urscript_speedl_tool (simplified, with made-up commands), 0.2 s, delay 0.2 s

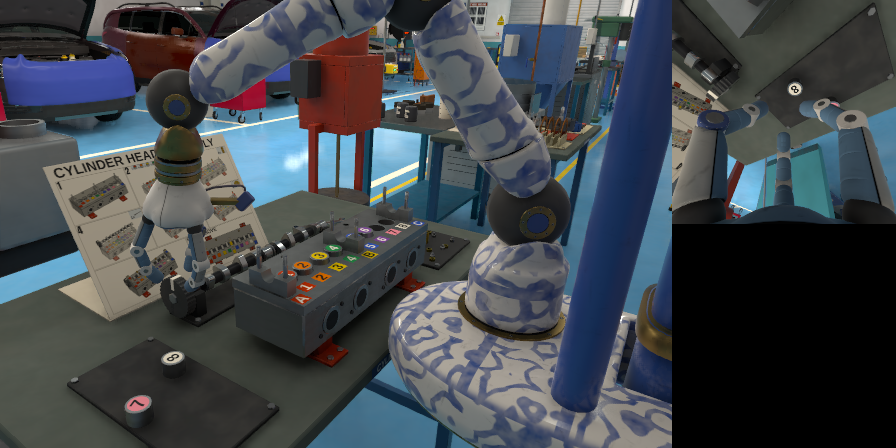R -221 335 645, -11 99 8, -23 5 -97, 42, tips 0 -29 147, 25 14 147, -26 14 147. Base. Camera 507, 1 37 93, 100 -2 0

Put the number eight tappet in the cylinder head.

speedl(in_tool([0.019, 0.021, 0.177, 0.02, -0.05, -0.29]), a=5)
rq_move(179)
set_thumb([0.000, 0.000, 0.000])
set_index([0.000, 0.000, 0.000])
set_middle([0.000, 0.000, 0.000])
set_base([0.000, 0.000, 0.00])
